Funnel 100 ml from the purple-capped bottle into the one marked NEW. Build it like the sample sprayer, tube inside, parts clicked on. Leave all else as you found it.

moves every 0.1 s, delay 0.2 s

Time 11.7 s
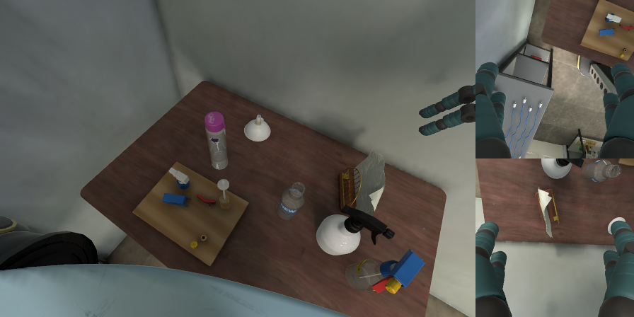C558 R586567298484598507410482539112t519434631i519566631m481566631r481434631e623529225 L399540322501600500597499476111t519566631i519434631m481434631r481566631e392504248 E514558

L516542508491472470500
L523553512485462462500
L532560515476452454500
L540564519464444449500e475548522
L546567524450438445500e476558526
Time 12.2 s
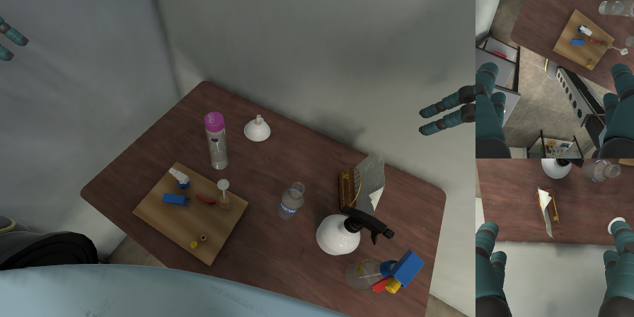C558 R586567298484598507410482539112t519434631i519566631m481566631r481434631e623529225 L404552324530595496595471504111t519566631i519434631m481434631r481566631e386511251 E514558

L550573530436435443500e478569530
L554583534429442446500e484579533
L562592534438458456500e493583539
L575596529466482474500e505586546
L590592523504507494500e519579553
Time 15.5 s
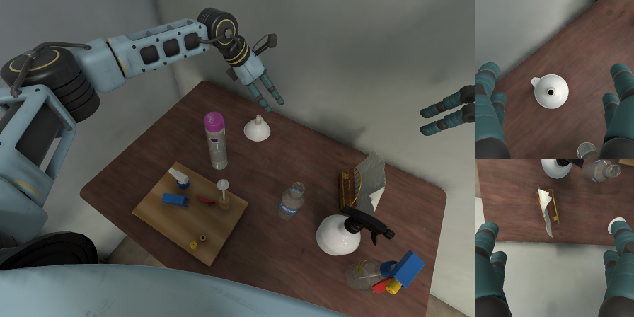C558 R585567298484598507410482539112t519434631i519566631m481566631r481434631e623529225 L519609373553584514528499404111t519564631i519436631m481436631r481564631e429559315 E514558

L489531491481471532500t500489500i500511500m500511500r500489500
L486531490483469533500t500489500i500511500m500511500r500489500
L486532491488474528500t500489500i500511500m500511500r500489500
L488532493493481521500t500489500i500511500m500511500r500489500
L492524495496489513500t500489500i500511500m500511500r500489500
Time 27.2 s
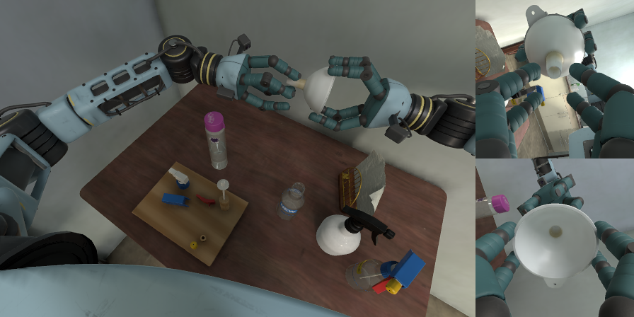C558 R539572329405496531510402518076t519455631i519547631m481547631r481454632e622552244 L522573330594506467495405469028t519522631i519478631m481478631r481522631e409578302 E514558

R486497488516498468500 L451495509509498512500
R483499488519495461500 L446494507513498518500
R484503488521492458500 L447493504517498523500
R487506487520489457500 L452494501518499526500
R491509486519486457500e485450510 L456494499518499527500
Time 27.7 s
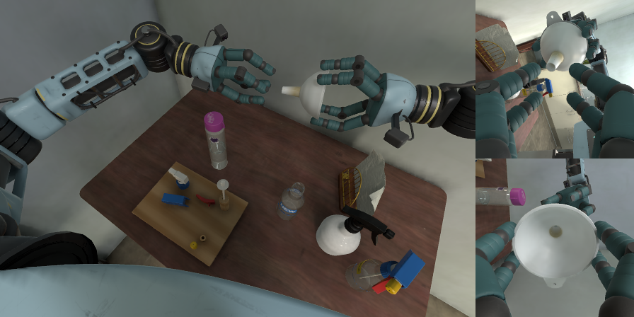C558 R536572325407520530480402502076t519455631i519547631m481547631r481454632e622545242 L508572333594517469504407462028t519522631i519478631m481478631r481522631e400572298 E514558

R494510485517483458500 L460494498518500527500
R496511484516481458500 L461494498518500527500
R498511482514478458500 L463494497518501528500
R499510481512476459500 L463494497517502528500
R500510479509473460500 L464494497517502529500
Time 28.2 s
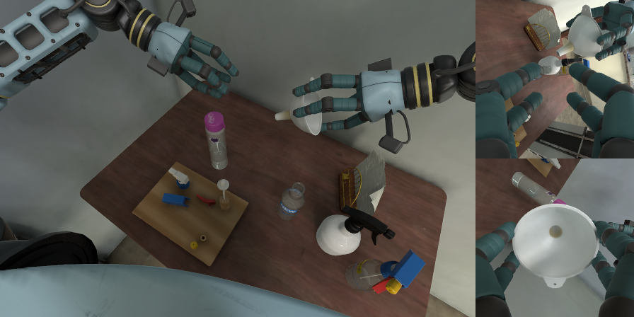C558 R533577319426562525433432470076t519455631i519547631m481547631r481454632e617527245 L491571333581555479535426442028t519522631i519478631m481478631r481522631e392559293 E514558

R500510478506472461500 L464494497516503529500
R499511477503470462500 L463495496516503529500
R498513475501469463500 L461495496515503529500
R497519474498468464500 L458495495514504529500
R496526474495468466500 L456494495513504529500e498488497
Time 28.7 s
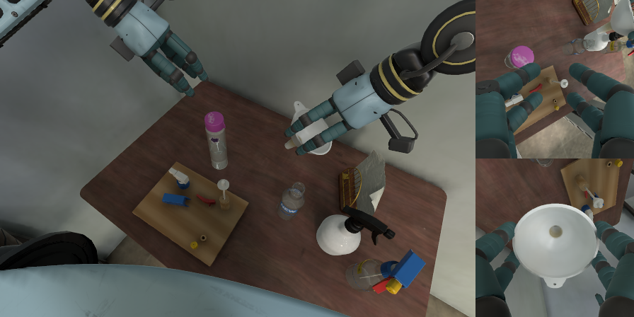C558 R533582311462591514426478436076t519455631i519547631m481547631r481454632e605510250 L475570333553584494555460427028t519522631i519478631m481478631r481522631e390552292 E514558

R497531479495475474500 L458495495511504526500e496488495
R500533486496483483500 L463496496508503521500
R502525492 L475497497505502513500
R502515496499496497500
hold
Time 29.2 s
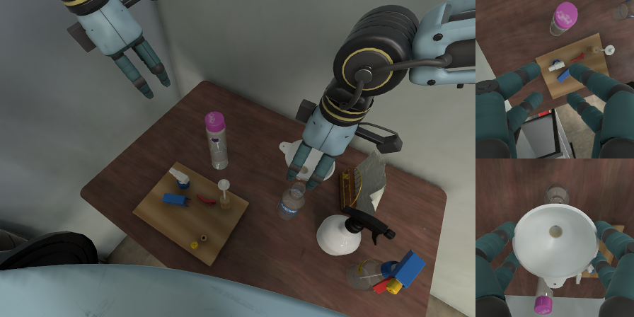C558 R533592303500600502452502413076t519455631i519547631m481547631r481454632e589504260 L458568332520598508560494420028t519522631i519478631m481478631r481522631e389548290 E514558

R501501498
hold
hold
hold
hold
R502499499 L502499498
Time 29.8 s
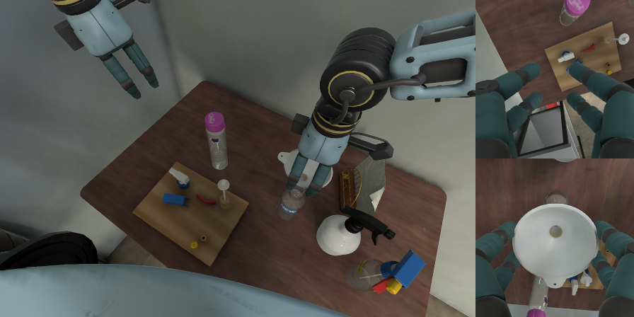C558 R533596302502600501455502411076t519455631i519547631m481547631r481454632e587504262 L454568332515598510560499420028t519522631i519478631m481478631r481522631e388547289 E514558

L503499498
hold
hold
R501500499
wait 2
R501505498
R501511497
R502519497e493503507
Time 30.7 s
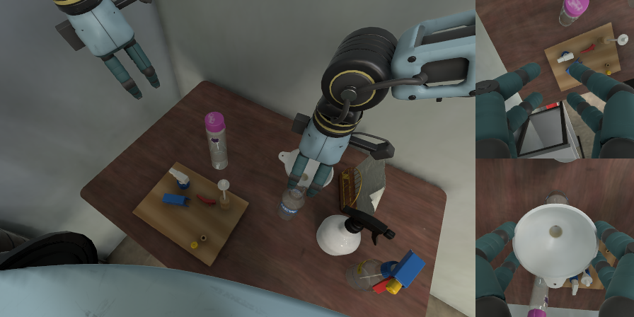C558 R534596302502600501455502411076t519455631i519547631m481547631r481454632e588504262 L455568332515598510560499420028t519522631i519478631m481478631r481522631e388547290 E514558

R501524498e492505510
R501525498
R501522498
R501516498500501500500
R501512498t500508500i500488500m500488500r500512500
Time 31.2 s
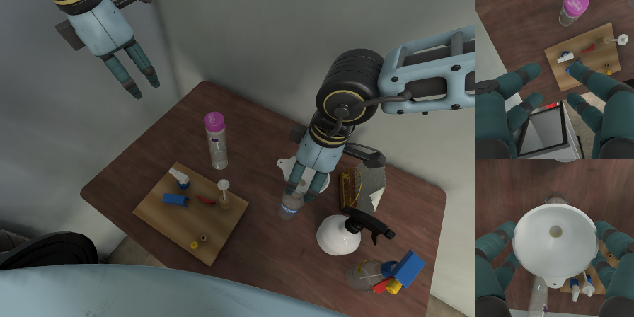C558 R534603302502600501455502411076t519455631i519547631m481547631r481454632e586506265 L455568332515598510560499420028t519522631i519478631m481478631r481522631e388547290 E514558

Rt500503500i500496500m500496500r500504500
Rt500499500i500501500m500501500r500499500
Rt500497500i500503500m500503500r500497500
Rt500495500i500504500m500504500r500495500
Rt500492500i500506500m500506500r500493500
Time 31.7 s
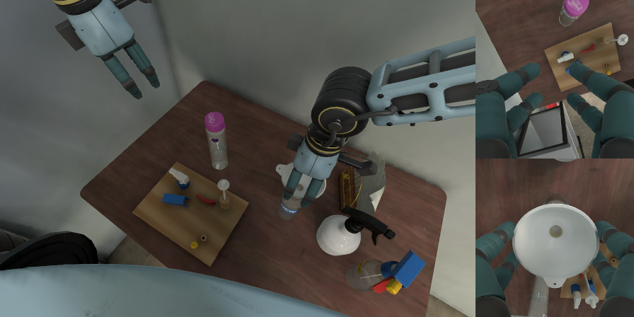C558 R534608301503600501454502411078t519454631i519548631m481549631r481453631e584507267 L455568332515598510560499420028t519522631i519478631m481478631r481522631e388547290 E514558

Ri500506500
Rt500497500i500503500m500502500r500497500
hold
Ri500499500
hold
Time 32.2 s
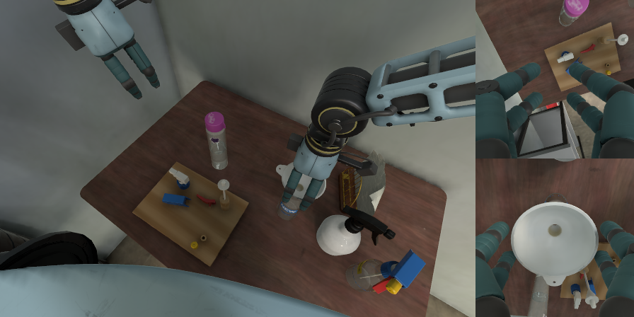C558 R534608301502600501454502411092t519446631i519554631m481554631r481446631e584507267 L455568332515598510560499420028t519522631i519478631m481478631r481522631e388547290 E514558

hold
R501485499 L509506501500505502500t500510500i500490500m500490500r500510500
R503470499 L518513503501512503500
R517453498501504502500 L529521507501522505500
R534445497501509504500 L537526509501531507500
R553444496502514506500e561509447 L540528510500538508500
R565449495502517508500e573531444 L541528509500541508500
R573455494501520509500e573548444 L540528509500542507500
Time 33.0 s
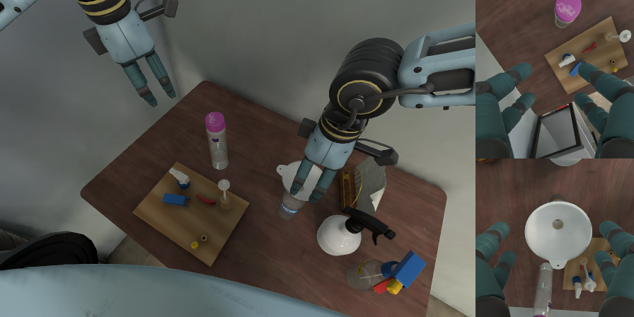C558 R538596301501600502451502413092t519446631i519554631m481554631r481446631e591504259 L462573334512599508543502410047t519532631i519469631m481469631r481531631e394549296 E514558

R578459495501522509500e562553444 L539529509499541507500
R579461494500522508500 L539533510499540506500
R577463494500520507500 L537537509498538505500
R568468494499516506500e521534465 L528537507499529504500
R555474495499511504500 L517534504499518502500
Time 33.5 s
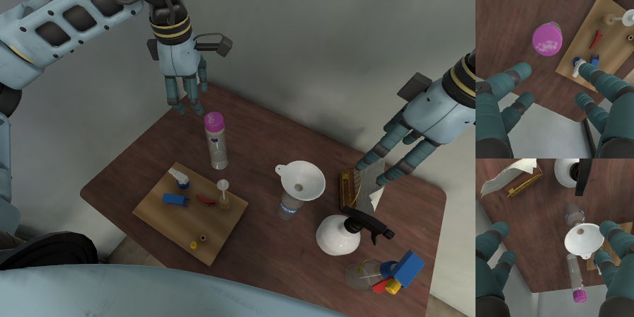C558 R564577300489599505430496429092t519446631i519554631m481554631r481446631e617519236 L477585338504600502488502401048t519532631i519468631m481468631r481532631e407553307 E514558

R535484496499507502500 L507524501500509501500
R518491498
hold
hold
hold
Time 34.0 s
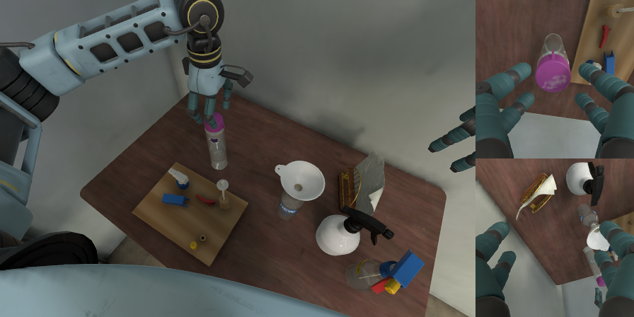C558 R585568299483598507420491440092t519446631i519554631m481554631r481446631e622529226 L485597340500600499462499408048t519532631i519468631m481468631r481532631e415557311 E514558

hold
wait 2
R498499499 L498499500
hold
hold
R498500499
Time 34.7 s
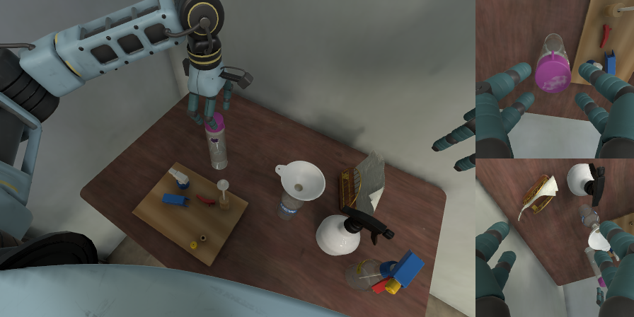C558 R585567299484599507420491441092t519446631i519554631m481554631r481446631e623529226 L485598340500600500461500408048t519532631i519468631m481468631r481532631e415557311 E514558

L499500499
hold
hold
L499505499500499500500
L500511499
L500516499
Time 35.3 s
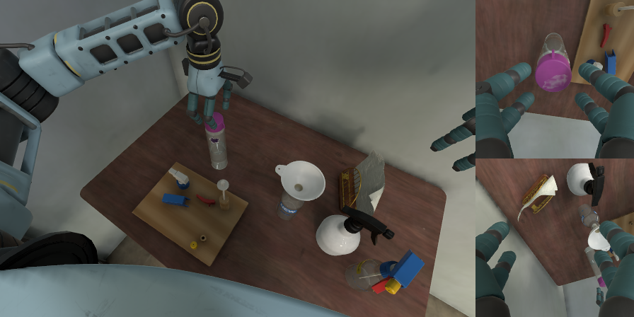C558 R585568299484599507420491441092t519446631i519554631m481554631r481446631e623529226 L484598340500600500461500408048t519532631i519468631m481468631r481532631e415557311 E514558

L500518499500499500500
L499515499
L499512499
L499507499
hold
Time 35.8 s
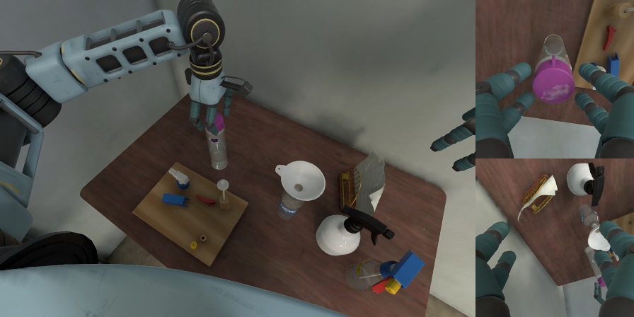C558 R585568299484599507420491441092t519446631i519554631m481554631r481446631e623529226 L485604340500600499463499407048t519532631i519468631m481468631r481532631e414560310 E514558

hold
Lt500494500i500505500m500505500r500495500
hold
Lt500494500i500505500m500505500r500495500
Lt500494500i500505500m500505500r500495500
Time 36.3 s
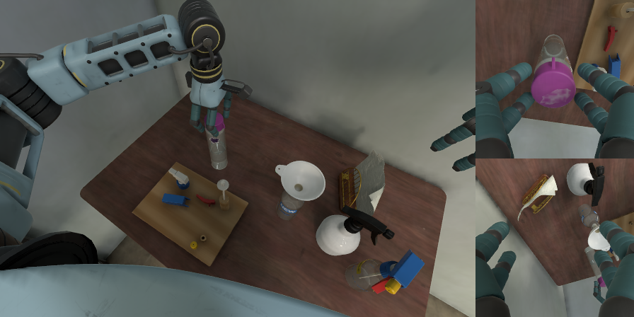C558 R585568299484599507420491441092t519446631i519554631m481554631r481446631e623529226 L484605340500600499463499407043t519529632i519470631m481470631r481530631e414560310 E514558

Lt500494500i500505500m500505500r500495500
Lt500494500i500505500m500505500r500495500
Lt500499500i500505500m500499500r500495500
Li500501500m500499500r500494500
Lt500486495i500519494m500520494r500481494
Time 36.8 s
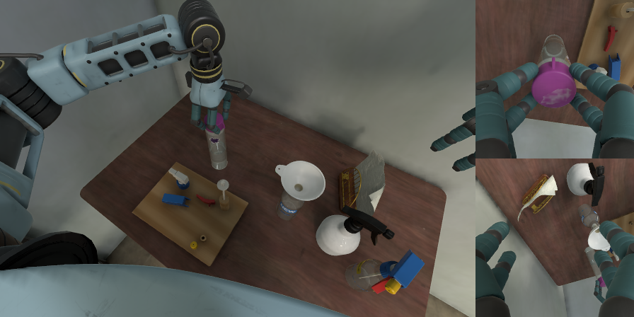C558 R585568299484599507420491441092t519446631i519554631m481554631r481446631e623529226 L484605340500600499463500407030t519522632i519476631m481475631r481523631e414560310 E514558

Lt500473488i500537482m500539482r500465482
Lt500466481i500548467m500549468r500455468
hold
Lt499470483i500546468
Li500545469
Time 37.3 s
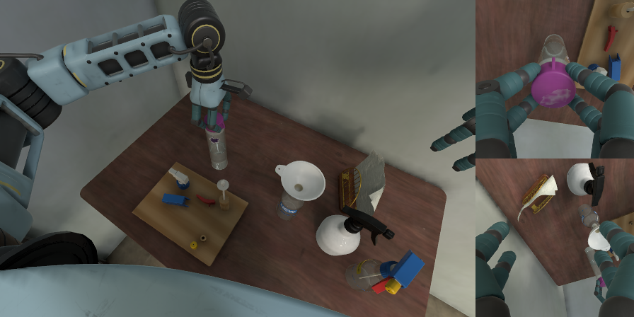C558 R585568299484599507420491441092t519446631i519554631m481554631r481446631e623529226 L484605340500600500463500407023t520518630i519479631m481477631r481520631e414560310 E514558

hold
hold
R491506508500507504500t500512500i500489500m500488500r500511500 L499490499
R482514518500515509500 L500480499
R470523529499527517500i500490500r500510500 L506468500500503500500
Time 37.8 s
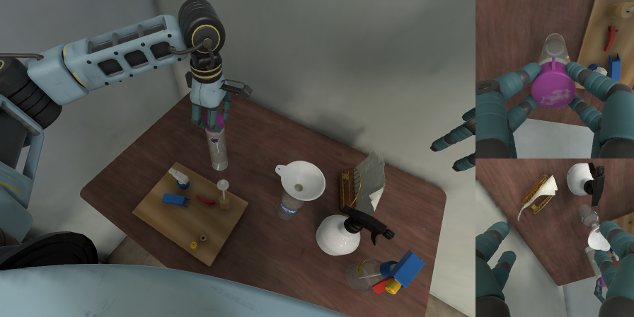C558 R585568299484598507420491441092t519446631i519554631m481554631r481446632e623529226 L484605340500600499463500407022t520517630i519478631m481477631r481520631e414560310 E514558

R463529535498536523500t500503500r500504500 L514460500500506500500
R459529537495542528500t500501500m500498500r500503500 L526459501500509500500e526477512
R460526536493544531500t500504500i500495500m500494500r500505500 L535462501500512499500e532473513
R461521533490544533500t500501500i500499500m500499500r500501500 L542468501501515500500e538473512
R463518531487543534500 L545471501501517499500e541472510
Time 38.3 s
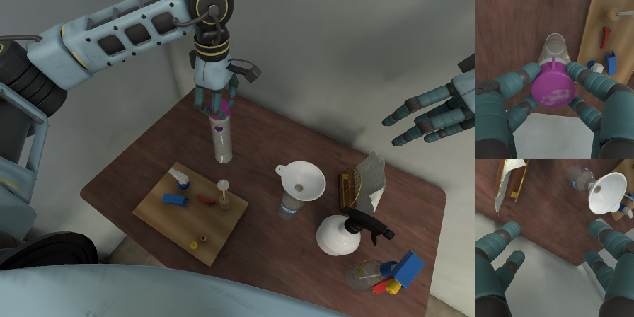C558 R572577311464592514408467477069t519457631i519543631m481543631r481457632e622529232 L490593340500600499457499410022t520517630i519478631m481477631r481520631e419556312 E514558

R465515528484541536500 L547474502501517500500e547473508
R467513526482538537500t500499500 L547475502501517499500
R470512524479536538500 L548476502501516500500
R472511522477533538500 L547476502501515499500t498471484i501546468r501456468
R475510520474531539500 L541480501501512499500
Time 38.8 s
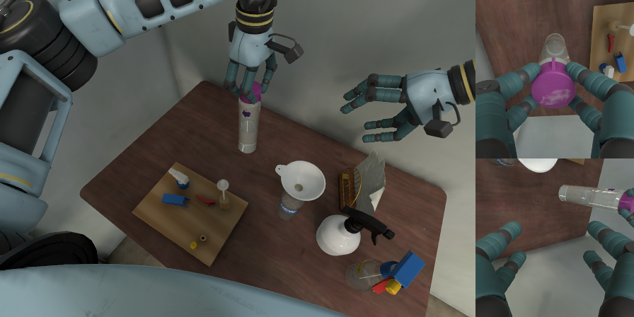C558 R557583323436572525436431534067t519458631i519541631m481542631r481458632e621533238 L508582342500600500438500422022t520517630i519478631m481477631r481520631e435544316 E514558

R477510517473528539500 L533483501501509499500
R480510514471525540500 L520489500
R483512511469522541500
R486514508468518542500
R488516507467515542500
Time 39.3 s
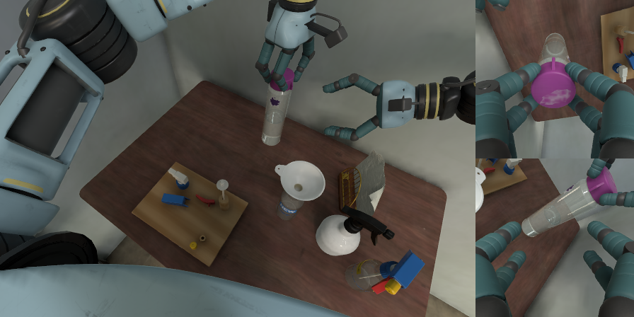C558 R547587331416544533496434575067t519458631i519542631m481542631r481458632e621541244 L522575343500600500427500431022t520517630i519479631m481477631r481520631e451539316 E514558

R487519506466511542500e493536515
R483522508467509541500
R475518510474506532500 Lt498472485i501546468m501546468r501456468
R468511513483503522500 Li501546468m501546468r501456468
R473504509 Li501546468m501546468r501456468
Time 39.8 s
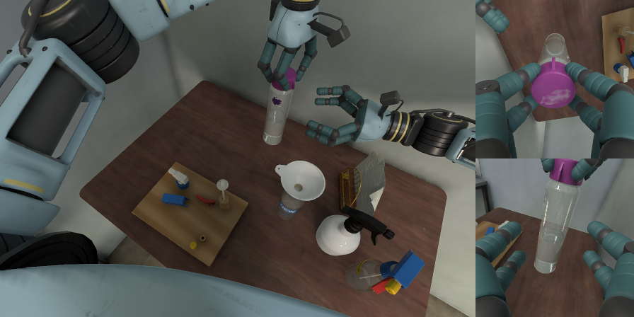C558 R541593335407509537535485592067t519458631i519542631m481542631r481458632e619555249 L522575343501600501427501431022t520517630i519479631m481477631r481520631e452539315 E514558

R483500505 Li501546468m501546468r501456468
Li501546468m501546468r501456468
Li501546468m501546468r501456468
Li501546468m501546468r501456468
Li501546468m501546468r501456468
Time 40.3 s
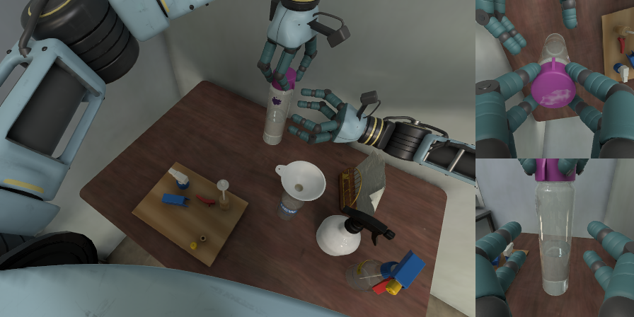C558 R534595338407500538538500593067t519458631i519542631m481542631r481458632e615561255 L522575343501600501427501431022t520517630i519479631m481477631r481520631e452539315 E514558

R494500501 Li502546468m502546468r502456468
R487500505 Li502546468m502546468r502456468
R479500508499501500500 Li502546468m502546468r502456468
R473500511 Lt498472486i502546468m502546468r502456468
R473500510 Li502546468m502546468r502456468
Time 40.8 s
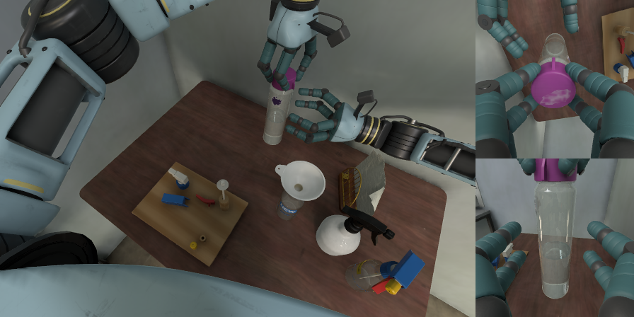C558 R532595339407500538538500593067t519458631i519542631m481542631r481458632e615561256 L522575343501600501427501431022t520517630i519479631m481477631r481520631e452539315 E514558

R478500507 Li502546468m502546468r502456468
R485499504 Li502546468m502546468r502456468
Li502546468m502546468r502456468
Li502546468m502546468r502456468
Li502546468m502546468r502456468
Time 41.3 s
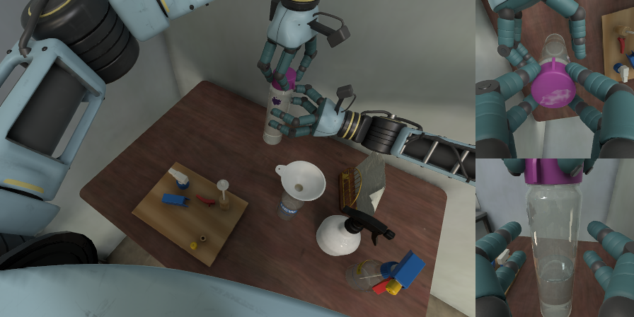C558 R524595342408500539539501592067t519458631i519542631m481542631r481458632e611563261 L522575343501600501427501431023t520518630i519479631m481477631r481520631e452539315 E514558

Rt500505500i500495500m500495500r500504500 Li502546468m502546468r502456468
Li502546468m502546468r502456468
Rt500505500m500495500 Li502546468m502546468r502456468
Rt500505500i500495500m500495500r500504500 Li502546468m502546468r502456468
Rt500505500i500495500m500495500r500504500 Li502546468m502546468r502456468
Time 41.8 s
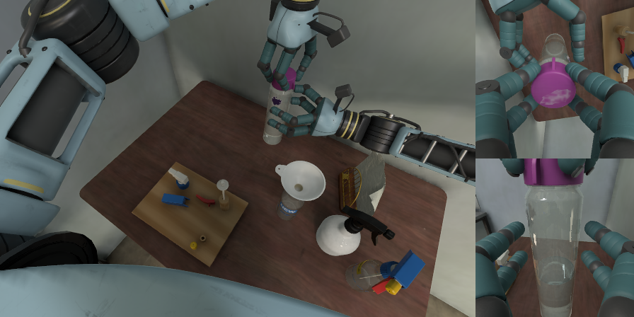C558 R523595342408500539539501592060t519462631i519538631m481538631r481461632e610564261 L522575343501600501427501431023t520518630i519479631m481477631r481520631e452539315 E514558

Rt500505500i500495500m500495500r500504500 Li502546468m502546468r502456468
Rt500505500i500495500m500495500r500505500 Li502546467m502547467r502456467
Rt500505500i500495500m500495500r500505500 Li502546467m502547467r502456467
Rt500500499i500495500m500499500r500505500 Li502546467m502547467r502456467
Ri500500499r500506500 Li502546467m502546467r502456467
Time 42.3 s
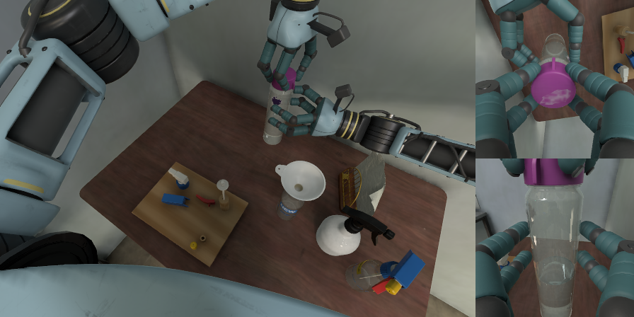C558 R523595342408500539539501592048t519468631i519532631m481532631r481466632e610564261 L522575343501600501427501431023t520518630i519479631m481477631r481520631e452539315 E514558

Rt500501499i500498499m500499499r500502499 Li502546467m502546467r502456467
Rt500515497i500479494m500478494r500521494 Li502546467m502546467r502456467
Rt500528492i500460484m500459484r500538484 Li502545467m502546467r502456467
Rt500535485i500450472m500450472r500549472 Lt498472486i502545467m502546467r502456467
Li502545468m502546467r502456467
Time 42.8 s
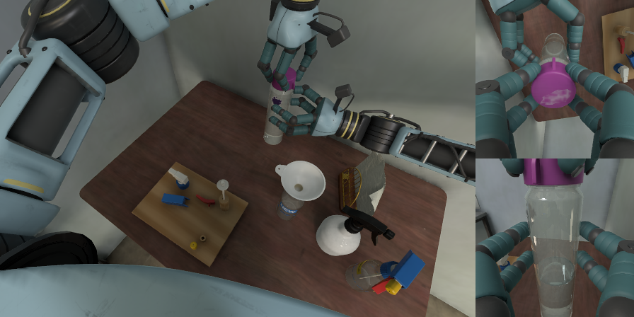C558 R523595342408500539539501592044t519470630i519530631m481530631r481470631e610564261 L522575343501600501427501431023t520518630i519479631m481477631r481520631e452539315 E514558

Rm500452473 Li502545468m502546467r502455467
Rt500533486r500547473 Li502545468m502546467r502455467
Li502545468m502546467r502455467
Li502545468m502546467r502455467
Li502545468m502546467r502455467
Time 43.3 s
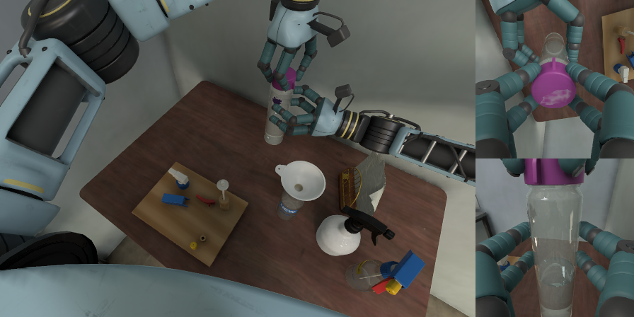C558 R523595342408500539539501592041t519472630i519529631m481529631r481472631e610564261 L522575343501600500427501431023t519518630i519479631m481478631r481520631e452539315 E514558

L499499498500498500500i502545468m502546467r502455467
L499498499500487500500i503545468m502546467r502455467
L499498499500473501500i503545468m503546467r503455467
L499498499500455501500i503545468m503546467r503455467
L499498498500442501500i503545468m503546467r503455467
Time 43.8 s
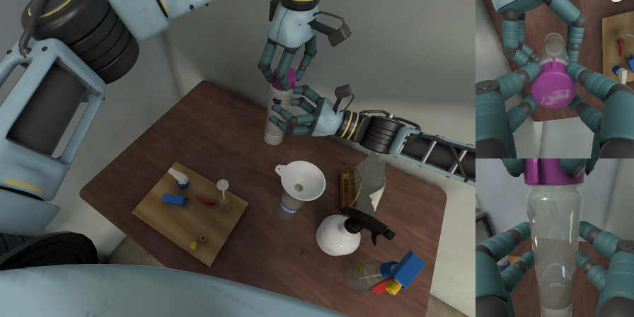C558 R523595342408500539539501592041t519472630i519529631m481529631r481472631e610564261 L522575343501600500432501427023t519518630i519479631m481477631r481520631e452539315 E514558

L499498498500434500500i503545468m503546467r503455467
L498498498500430500500t498472487i503545468m503546467r503455467
L498499499500429500500i503545468m503546467r503455467
L498499499500429501500i503545468m503546467r503455467
L499499499500429501500i503545468m503546467r503455467
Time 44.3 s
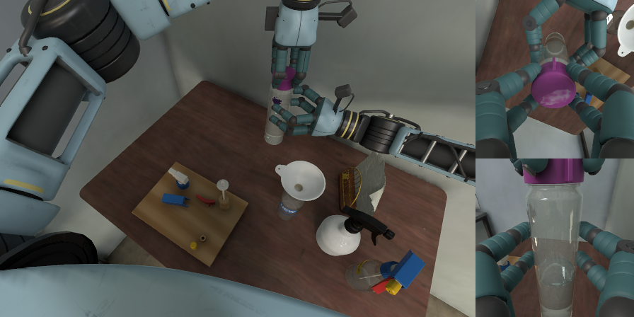C558 R523595342408500539539501592041t519472630i519529631m481529631r481472631e610564261 L523575343500600500506500400023t519518630i519479631m481478631r481520631e453538315 E514558

L499498498500428501500i503545468m503547467r503455467
L499498498500428501500i503545468m503547467r503455467
L498498498500428501500i503545468m503547467r503455467
L498498498500429501500i503545468m503547467r503455467
L498499498500429501500i503545468m503547467r503455467
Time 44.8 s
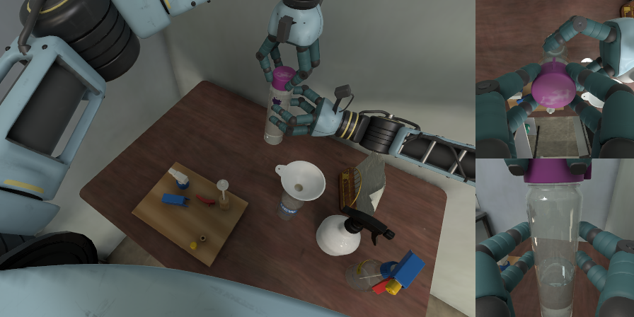C558 R523595342408500539539500592041t519471630i519529631m481529631r481472631e610564261 L523575343500600499586500450023t519518630i519479631m481478631r481520631e453538315 E514558

L498499498500429501500i503545468m503547467r503455467
L498499498499428501500i503545468m503547467r503455467
L498499498499428501500i503545468m503547467r503455467
L498498498499428501500i503545468m503546467r503455467
L498498498500429501500i503545468m503546466r503455466
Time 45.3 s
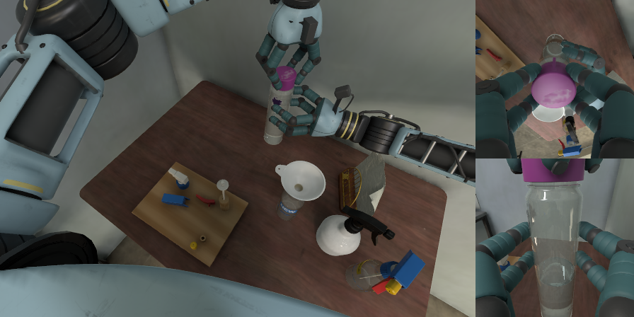C558 R523595342408500538538500592041t519471630i519529631m481529631r481472631e610564261 L523574343500600499590500544023t519518630i519479631m481478631r481520631e453537315 E514558

L499498498500429501500i503545468m503546466r503455466
L499499498499429501500i503545468m503546467r503455466
Rt500532487m500452472 L499499498499428500500i503545468m503546467r503455466
L499499498499428500500i503545468m503546467r503455466
L498498498499429500500i503545468m503546467r503455466
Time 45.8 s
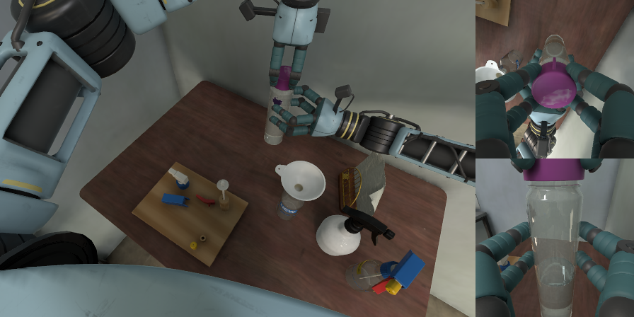C558 R523595342408500539539501592041t519471630i519529631m481529631r481472631e610564261 L523574343501600500514500599023t519519631i519479630m481478630r481520631e452536315 E514558

R499499500 L498498498499429500500i503545468m503546467r503455466
L499498498499429500500i503545468m503546467r503455466
L499499498499428500500i503545468m503546467r503455466
L499499498499430500500i503545468m503546467r503455466
L499499498499437500500i503545468m503546467r503455466
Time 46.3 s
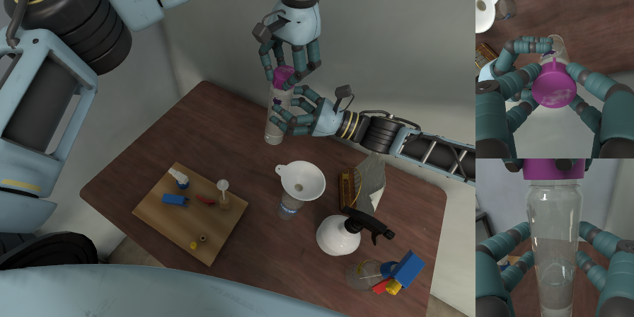C558 R523595342408500539539501592041t519471630i519529631m481529631r481472631e610564261 L522574343501600500425501566023t519519631i519479630m481478630r481520631e452535315 E514558

L499498498500448500500i503545468m503546467r503455466
L499498498500466500500i503545468m503546467r503455466
L499499498500482500500i503545468m503546467r503455466
Li503545468m503546467r503455466
Li503545468m503546467r503455466
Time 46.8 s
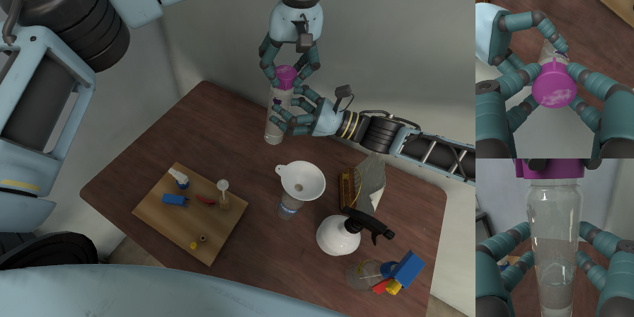C558 R523595342408500539539500592041t519471630i519529631m481529631r481472631e610564261 L523574343501600500400501499023t519519631i519479630m481478630r481520631e452534314 E514558

Li503545468m503546467r503455466
Li504545468m503546467r503455466
Lt499485495i502526488m502527488r502473487
Lt501500500i500500499m500499500r500500501
Lt500502500i500498500m500498500r500502500
